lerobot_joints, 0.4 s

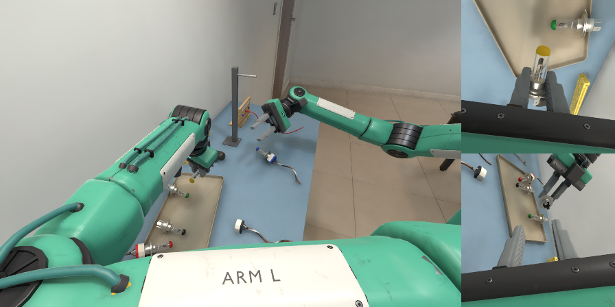R joints 57 0 -48 63 109 -72 49, 622 196 970, -33 91 -25, 38 36 85, 36. L joints 96 74 -102 110 83 -66 -19, 575 418 919, 30 -9 -95, 80 57 20, 20. Torso joints 594. Camera 102 514 1353, 73 -30 -62, -39 -92 -1
{"right_j1.pos": 56.9, "right_j2.pos": -0.3, "right_j3.pos": -47.8, "right_j4.pos": 62.5, "right_j5.pos": 109.1, "right_j6.pos": -72.0, "right_j7.pos": 48.9, "right_grip.pos": 33, "left_j1.pos": 96.0, "left_j2.pos": 74.1, "left_j3.pos": -102.2, "left_j4.pos": 109.5, "left_j5.pos": 82.8, "left_j6.pos": -66.5, "left_j7.pos": -18.8, "left_grip.pos": 18, "t1.pos": 593.7}

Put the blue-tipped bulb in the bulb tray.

{"right_j1.pos": 56.7, "right_j2.pos": -0.7, "right_j3.pos": -47.7, "right_j4.pos": 62.4, "right_j5.pos": 109.2, "right_j6.pos": -71.7, "right_j7.pos": 48.6, "right_grip.pos": 33, "left_j1.pos": 98.1, "left_j2.pos": 63.0, "left_j3.pos": -100.8, "left_j4.pos": 106.7, "left_j5.pos": 94.7, "left_j6.pos": -70.9, "left_j7.pos": -23.3, "left_grip.pos": 0, "t1.pos": 592.6}
